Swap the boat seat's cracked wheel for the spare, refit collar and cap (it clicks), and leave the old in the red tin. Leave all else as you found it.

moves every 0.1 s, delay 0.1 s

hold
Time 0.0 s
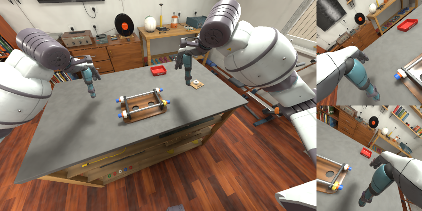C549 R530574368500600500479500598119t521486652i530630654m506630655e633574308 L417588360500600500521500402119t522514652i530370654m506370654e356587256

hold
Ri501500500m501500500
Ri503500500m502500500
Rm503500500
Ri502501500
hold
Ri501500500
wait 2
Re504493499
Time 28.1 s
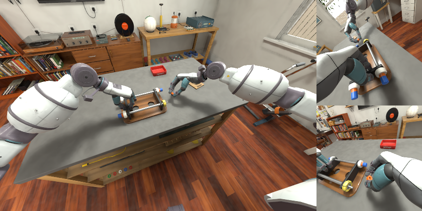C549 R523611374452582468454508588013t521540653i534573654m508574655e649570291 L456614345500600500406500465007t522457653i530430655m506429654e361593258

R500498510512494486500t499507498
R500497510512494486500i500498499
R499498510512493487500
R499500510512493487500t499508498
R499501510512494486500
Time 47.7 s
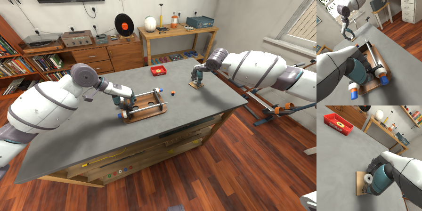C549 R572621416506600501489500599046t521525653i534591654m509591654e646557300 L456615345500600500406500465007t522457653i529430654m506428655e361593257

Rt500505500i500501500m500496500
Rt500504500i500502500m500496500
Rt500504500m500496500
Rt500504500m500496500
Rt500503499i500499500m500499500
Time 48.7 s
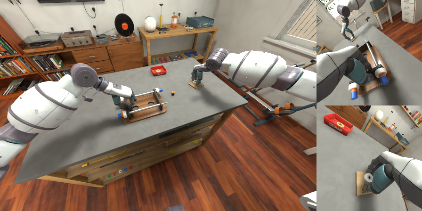C549 R572621416506600501489500599032t522533653i533587654m509585654e646557300 L456615345500600500406499465007t522457653i529430654m505428654e361593257

hold
hold
R501497500
R500493499500500501500
R496489495499499503500
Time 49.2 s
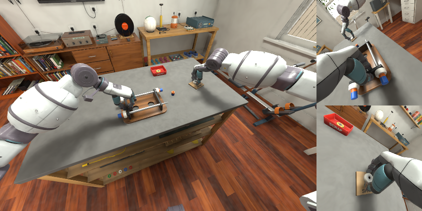C549 R572620416506600501489500599032t522533653i533587654m509585654e646556300 L456615345500600500406499465007t522457653i529430654m505428654e361593257

R491487488498498505500
R484487479496496508500
R478490472495494512500
R475493467494492515500
R474496465493492516500
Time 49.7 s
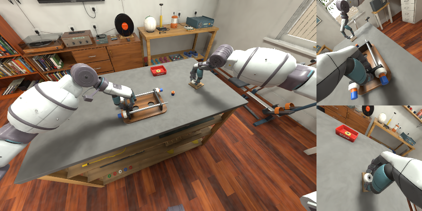C549 R564615405492600495481503598032t522533653i533587654m509585654e651554295 L456615345500600500406500465007t522457653i529430654m505428654e361593257

R473498464493492516500
R472499465493492516500
R472500464492492516500
R473499465492492517500
R474500467493493517500
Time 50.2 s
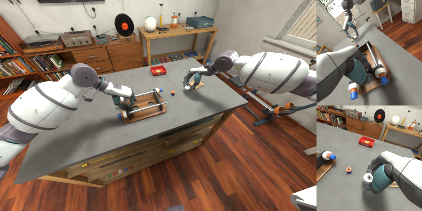C549 R548614386467592480465508593032t522533653i533587654m509585654e655555288 L456615345500600500406500465007t522457653i529430654m505428654e361593257

R476501469492494516500
R480502475491497516500e504502493
R485502481490501516500
R490503486489504515500
R493504489489505514500
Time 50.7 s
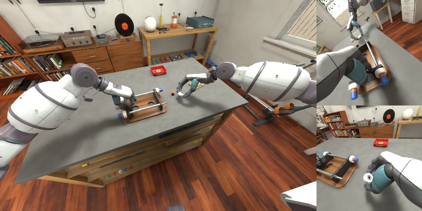C549 R536613372444575466458510590032t522533653i533587654m509585654e657556284 L456615345500600500406500465007t522457653i529430654m505428654e361593257

R495504491489506514500
R495504491488507514500
R494504491488507514500
R494504491489506514500
R494504490489506514500t500509498m499492497
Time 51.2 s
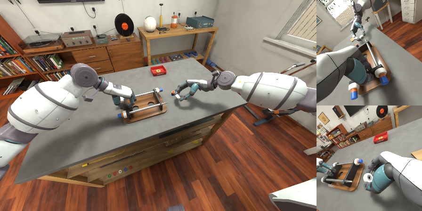C549 R532614366423550460465519592032t522533653i533587654m509585654e658560280 L456615345500600500406500465007t522457653i529430654m505428654e361593257

R493504490489506514500
R493504490489506514500
R493505490489506513500e500518490 Lt502485495i500511496
R492504490490506512500e499521489
R489503490492505510500e498521490
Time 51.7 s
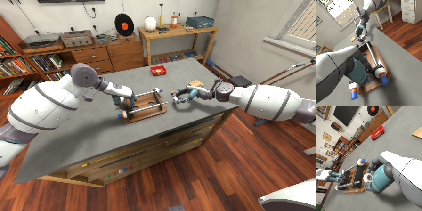C549 R528615361410522462469529591032t522533653i533587654m508585654e659568275 L456615345500600500406500465007t521457653i529430654m505428654e361593257

R487501492495503506500e497518494
R486501493497501503500e496516497
R489500495e496513498
R492500497
hold
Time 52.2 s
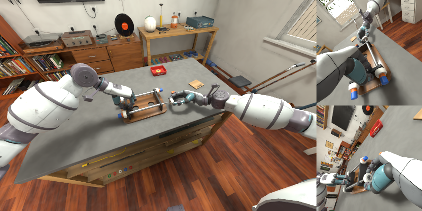C549 R521615357407512464470533589032t522533653i533587654m508585654e657575273 L456615345500600500406500465007t521457653i530430654m505428654e361593257

hold
hold
R499500499
R497499499
R495499499t499509498i501497500e498507499
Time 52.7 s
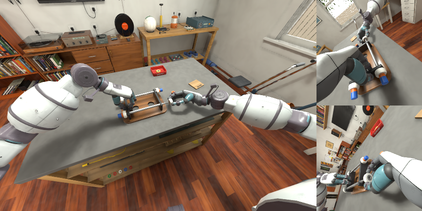C549 R521615357407512464470533590032t522533653i533587654m508585654e657576273 L456615345500600500406499465007t521457653i530430654m505428654e361593257

R494500499e497509499
R494500498e498507499
R495499498e499503500
R495500498e499502501
R495500498e499501501
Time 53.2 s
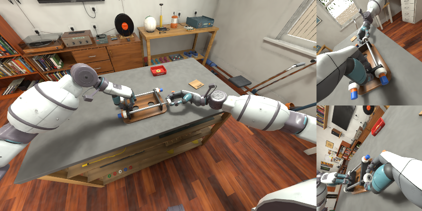C549 R518615356407512464470533590032t521533653i534586654m508585654e656579273 L456615345500600500406499465007t521457653i530430654m505428654e361593257

R495500498e499501501
R495500498e499500502
R495501498e499500502
R494500498e499501502
R494500498e499501502
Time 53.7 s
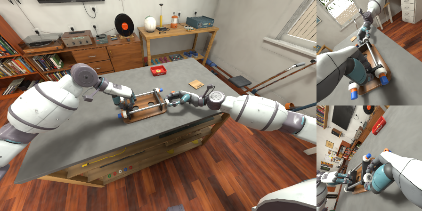C549 R515615356407512465470533590032t521533653i534586654m508585654e655579274 L456615345500600500406499465007t521457653i530430654m505428654e361593257

R494500498e499501502
R495500498e499500502
R495501498e499500502
R495500498
R495500498
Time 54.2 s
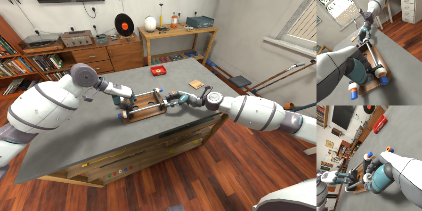C549 R512615354407512464470533590032t521533653i534586654m508585654e655579275 L456615345500600500406499465007t521457653i530430654m505428654e361593257

R496500499
hold
hold
hold
Rt500504499i500499500m500496499
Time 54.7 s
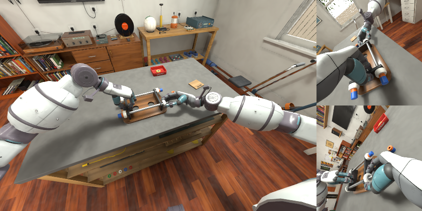C549 R511615354407512464470533590032t521533653i534586654m508585654e654580276 L456615345500600500406499465007t521457653i530430654m505428654e361593257

R499501499t499500500i500499500m500499500
Rt500499500i500501500m500501500
hold
Ri500502500m500501500
R500500500t500499500i500502500m500501500
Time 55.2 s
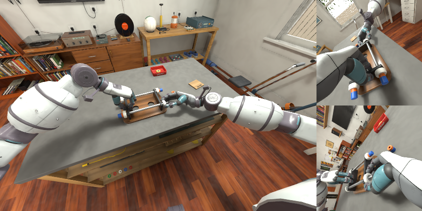C549 R511615354407512464470533590035t521531653i534588654m508586654e654580276 L456615345500600500406499465007t521457653i530430654m505428654e361593257

R503500501t500498500m500502500
R507500503
R514500505t500498500i500499500
R519499508t500498500
R520498510502499498500
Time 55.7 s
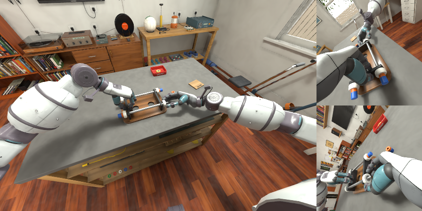C549 R515615355407512465470533590039t521529653i534589655m508588654e656579274 L456615345500600500406500465007t521457653i530430654m505428654e361593257

R518497511504498495500i499500500m501501500
R512496511507496492500
R506494511510495489500
R502493512511494487500
R501492512511494486500
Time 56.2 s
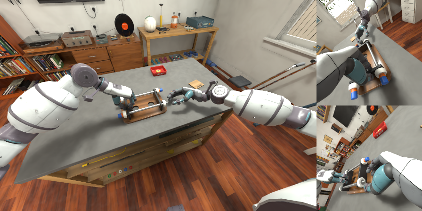C549 R522613362413531461468525591040t521528653i533588654m509589654e656573277 L456615345500600500406499465007t521457653i530430654m505428654e361593258

R501493512511494486500
R501493512512494486500e496487515
R501494511512493486500
R500494511511493486500
R500496511511494485500
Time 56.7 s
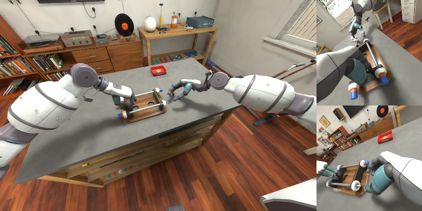C549 R523611367428557461463516591040t521528653i533588654m509589654e654567285 L456615345500600500406499465007t521457653i530430654m505428654e361593257

R500496511512494485500
R500496511512494486500
R499496510511494486500
R499497510511493486500
R499497510512493486500
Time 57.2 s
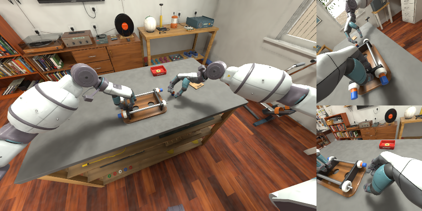C549 R523610373450581468456508589040t521528653i533588654m509589654e649566293 L456615345500600500406499465007t521457653i530430654m505428654e361593257

R500497510512494486500
R499497509512494486500
R499498509511493486500
R499499510511493486500
R499500510512494486500e490495514
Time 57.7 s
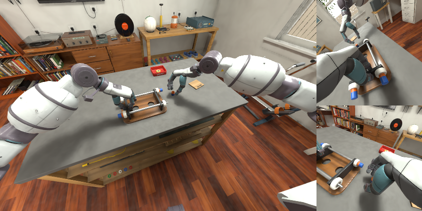C549 R524610379477596483446502584040t521528653i533588654m509589654e644565300 L456615345500600500406499465007t521457653i530430654m505428654e361593257

R499500510512494486500
R499500509511494486500
R499502508511494487500
R500507507509495489500
R500510505507496492500
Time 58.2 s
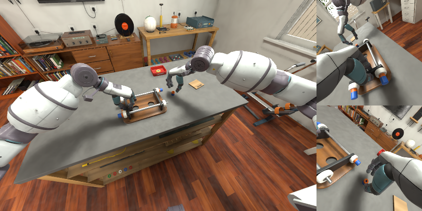C549 R525611385504600503437500578040t521528653i533588654m509589654e639564305 L456614345500600500406499465007t521457653i530430654m505428654e361593257

R500511503504498495500
R500509501
R500505500 Lt503484495
hold
hold
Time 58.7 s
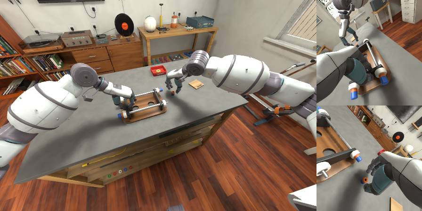C549 R525615386508599507436500577040t521528653i533588654m509589654e638565306 L456614345500600500406499465007t522457653i530430654m505428654e361593257

R500505500t500501500i500499500m500499500
R500510500t500504500i500495500m500495500
R500513500
R500512500t500503500i500495500m500495500
R500510500t500503500i500495500m500495500
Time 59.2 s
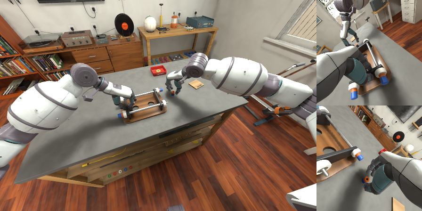C549 R525619386508599507436500577032t521531653i533584654m509585654e638567306 L456614345500600500406500465007t522457653i530430654m505428654e361593257

R500507500i500495500m500495500
Rt500503500i500495500m500495500
Rt500503500i500495500m500495500
Rt500503500i500495500m500495500
Rt500504500i500495500m500495500
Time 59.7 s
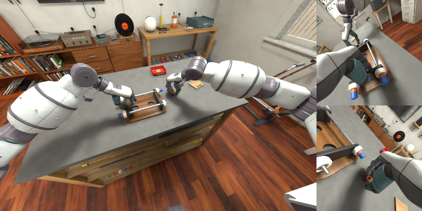C549 R525621386508599507436500577021t521535653i533576655m509577654e638568305 L456614345500600500406500465007t522457653i530430654m505428654e361593257

Rt500504500i500495500m500495500
Rt500504500i500495500m500495500
Rt500501500i500499500m500499500
Rt501505499i500498499m499499499
Rt501510497i499497498m499497498
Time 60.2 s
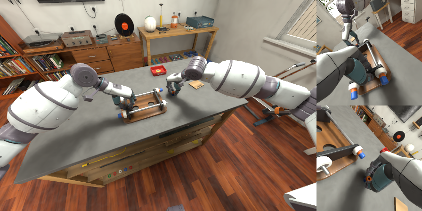C549 R525621386508599507436500577015t521537654i534572655m509572655e638568305 L456614345500600500406500465007t522457653i530430654m505428654e361593257

Rt501511497i499495498m500496498
hold
Rt501509498i499493498m500495498
R500497500
R500494500
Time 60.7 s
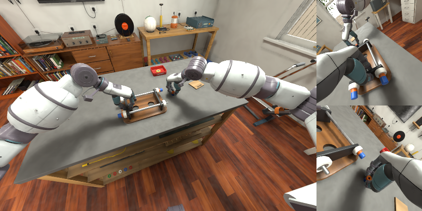C549 R525621386508599507436500577012t521539653i534572655m509571654e638568305 L456614345500600500406500465007t522457653i530430654m505428654e361593257

R500490499498501503500
R501488497496502505500
R502489495493503508500
R502493494491505511500
R502496493489506513500
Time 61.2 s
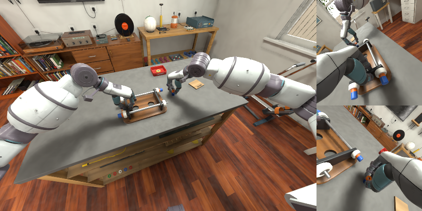C549 R525616384499600499438500579012t521539653i534572655m509570654e641566303 L456614345500600500406500465007t522457653i530430654m505428654e361593257

R502497492488506513500
R502497492489506514500m500497499
R502498491489506514500
R502499491489506514500
R503499492488506513500
